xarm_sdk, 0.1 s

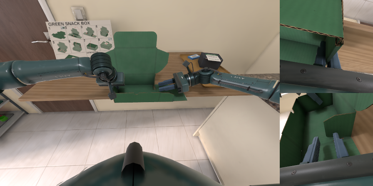R 507 -133 936, 9 94 -34, 100 -10 -1, 32. L 516 101 936, 52 -1 -86, 2 100 0, 6. Base. Camera 111 -4 1262, 73 -3 -68, -5 -100 0
right.set_servo_cartesian([507.1, -133.3, 936.5, -178.2, -70.1, 82.7])
right.set_gripper_position(244)
left.set_servo_cartesian([515.7, 101.2, 935.8, -179.9, 31.2, 178.6])
left.set_gripper_position(45)
base.move(0.0, 0.0, 0.0)

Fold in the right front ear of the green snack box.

right.set_servo_cartesian([483.0, -178.2, 937.5, -177.4, -70.1, 86.0])
left.set_servo_cartesian([515.8, 101.2, 927.8, -179.8, 30.7, 178.7])
left.set_gripper_position(0)
base.move(0.0, -0.1, 0.0)
